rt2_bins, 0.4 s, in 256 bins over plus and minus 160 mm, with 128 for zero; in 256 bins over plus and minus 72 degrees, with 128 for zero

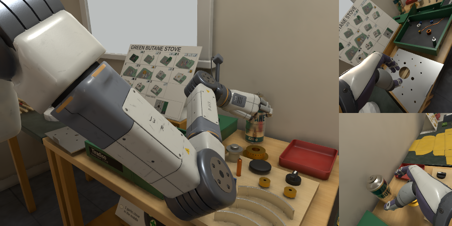R 651 -440 925, 81 -9 -58, -11 -99 0, 92, tips 15 -7 124, 24 100 125, 6 100 125, -10 40 66, -22 39 59. L 488 179 937, 0 -1 -100, -65 76 0, 25, tips 15 -27 124, 24 -66 126, 7 -67 125, -10 -40 66, -22 -39 59. Base. Camera -119 -509 1186, 85 40 -34, 41 -91 -3

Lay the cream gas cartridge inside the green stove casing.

0 130 127 125 128 128 128 9 128 128 128 128 128 128 128 128 128 128 128 128 128 128 128 127 130 126 128 128 126 191 128 128 128 128 128 128 128 128 128 128 128 128 128 128 128 128 128 128
